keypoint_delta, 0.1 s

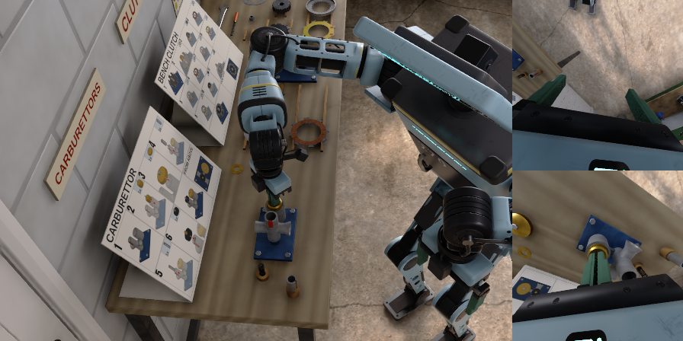R -84 1171 852, 0 100 0, 54 0 -84, 3. L 237 952 483, 0 100 0, 54 0 -84, 110. Base. Camera 1286, -9 77 63, 99 11 0

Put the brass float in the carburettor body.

R500514500502500496498500504 L500500500
